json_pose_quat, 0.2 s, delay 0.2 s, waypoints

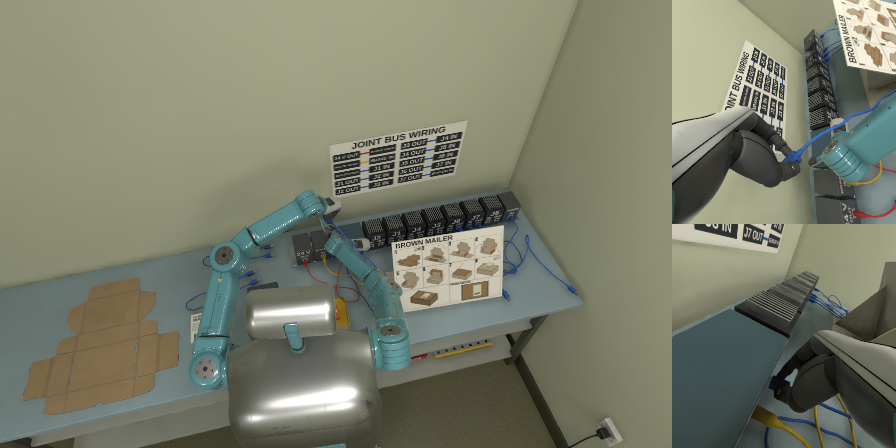R 632 -237 51, 33 1 -94, 8 -100 1, 0, tips 9 38 122, 15 61 125, 7 45 63. L 547 -120 378, 20 16 -97, -65 76 0, 3, tips 16 -35 124, 17 -60 125, 6 -45 62. Base. Camera -385 -98 1492, 63 -3 -78, -11 -99 -5
{"right": {"position": [0.632, -0.237, 0.051], "rotation": [0.000, 0.985, 0.042, 0.167], "gripper": 0.000, "thumb": [0.009, 0.038, 0.122], "index": [0.015, 0.061, 0.125], "middle": [0.007, 0.045, 0.063]}, "left": {"position": [0.547, -0.120, 0.378], "rotation": [0.122, -0.345, 0.930, 0.043], "gripper": 0.003, "thumb": [0.016, -0.035, 0.124], "index": [0.017, -0.060, 0.125], "middle": [0.006, -0.045, 0.062]}, "base": [0.000, 0.000, 0.000]}

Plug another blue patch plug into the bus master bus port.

{"right": {"position": [0.630, -0.237, 0.049], "rotation": [-0.004, 0.985, 0.046, 0.166], "thumb": [0.021, 0.073, 0.103], "index": [0.024, 0.021, 0.102]}, "left": {"position": [0.549, -0.118, 0.378], "rotation": [0.121, -0.345, 0.930, 0.047], "gripper": 0.000, "thumb": [0.017, -0.050, 0.118], "index": [0.019, -0.044, 0.118]}, "base": [0.000, -0.001, 0.000]}
